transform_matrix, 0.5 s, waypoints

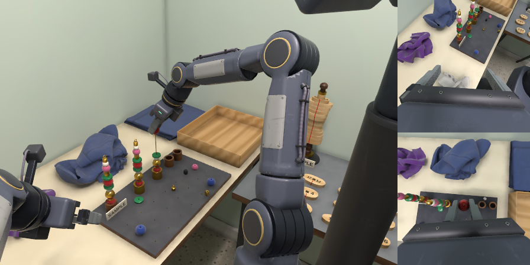R 499 -463 991, 50 0 -87, 0 -100 0, 26. L 441 -32 1028, 18 -63 -76, -96 -27 0, 110. Camera 35 284 1489, 33 -80 -51, -91 -40 3
right matrix: 0.867 0.001 0.499 0.499 0.002 -1.000 -0.001 -0.463 0.499 0.002 -0.867 0.991; gripper: 0.026
left matrix: 0.208 -0.962 0.177 0.441 -0.728 -0.273 -0.630 -0.032 0.654 0.002 -0.757 1.028; gripper: 0.110

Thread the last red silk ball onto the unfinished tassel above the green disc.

right matrix: 0.867 0.001 0.499 0.499 0.002 -1.000 -0.001 -0.463 0.499 0.002 -0.867 0.921; gripper: 0.020
left matrix: 0.208 -0.962 0.176 0.442 -0.728 -0.273 -0.629 -0.032 0.654 0.002 -0.757 1.028
